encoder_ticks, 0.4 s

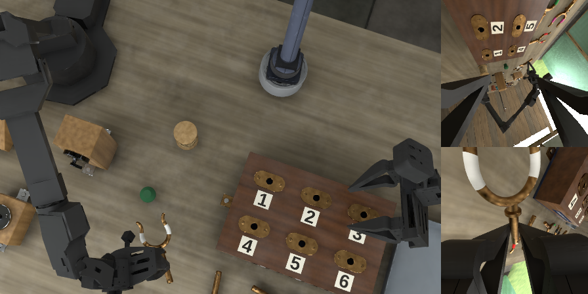R joints 26 26 91 41 57 -18, 451 -154 69, -7 58 -81, -36 74 56, 11. L joints 45 -18 125 43 31 -83, 289 139 221, 26 -75 -61, 93 1 37, 66. Camera 408 -60 961, -22 -4 -97, -20 98 1
2345,2342,3087,2512,2700,1849,11,2563,1842,3469,2532,2398,1106,66

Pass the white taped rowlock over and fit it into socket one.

2392,2357,2944,2456,2832,2134,1,2662,1923,3296,2154,2501,1406,66
